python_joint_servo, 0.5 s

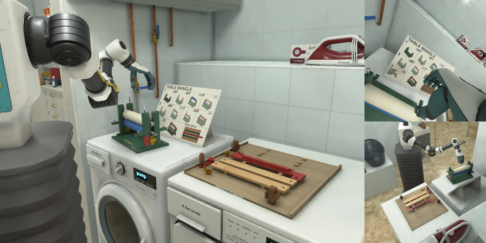R joints 53 12 66 -30 -97 54, 597 -436 1133, 4 -8 -100, 31 -95 8, 61, tips 15 9 124, 21 84 126, 4 85 125, -13 85 122, -28 87 110. Torso joints 444. Base. Camera -706 -253 1306, 93 -27 -26, -29 -96 -2
arm.servo_j([0.922, 0.203, 1.160, -0.519, -1.698, 0.944])
arm.gripper.move(0.061)
arm.move_thumb(0.015, 0.009, 0.124)
arm.move_index(0.021, 0.084, 0.126)
arm.move_middle(0.004, 0.085, 0.125)
arm.move_ring(-0.013, 0.085, 0.122)
arm.move_little(-0.028, 0.087, 0.110)
torso.move(0.444)
base.move(0.000, 0.000, 0.000)

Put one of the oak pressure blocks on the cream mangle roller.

arm.servo_j([0.759, 0.482, 1.383, -0.277, -1.815, 1.000])
arm.move_thumb(0.015, 0.008, 0.124)
arm.move_ring(-0.013, 0.086, 0.122)
